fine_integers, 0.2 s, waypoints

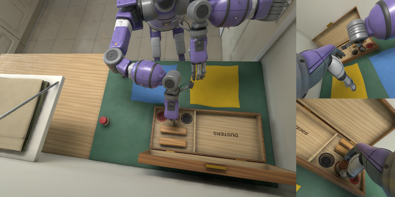R 651 -14 56, 0 -1 -100, 99 -17 0, 33, tips 15 23 124, 23 71 125, 6 72 125, -10 43 56. L 470 91 211, 0 0 -100, -100 -1 0, 96, tips 15 12 123, 21 -106 124, 4 -106 125, -13 -107 122. Base. Camera 842 -22 838, -36 -14 -92, 5 98 -17
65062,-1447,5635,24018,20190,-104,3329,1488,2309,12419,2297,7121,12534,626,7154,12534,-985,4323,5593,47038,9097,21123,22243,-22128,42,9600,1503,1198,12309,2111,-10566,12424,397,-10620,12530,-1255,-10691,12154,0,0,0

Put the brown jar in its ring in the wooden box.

65062,-1444,5670,24016,20192,-104,2469,1493,2556,12371,2299,7022,12485,626,7054,12485,-984,4331,5596,47034,9099,21124,22244,-22129,44,9600,1501,1198,12309,2111,-10566,12424,397,-10620,12530,-1256,-10691,12154,2,3,0
